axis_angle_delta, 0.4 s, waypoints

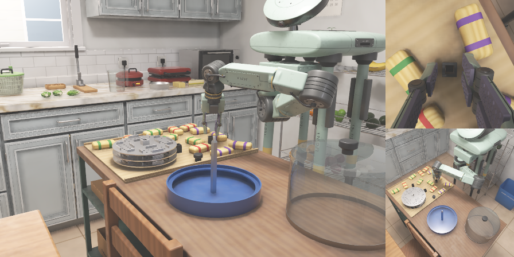R 464 -100 69, -17 -29 -94, -87 50 0, 33. Base. Camera 1238 951 417, -53 -81 -26, -84 55 0

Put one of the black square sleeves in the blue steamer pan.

position: 0.1 0.1 -2.3; rotation: -0.07 -0.03 -1.00 0.5
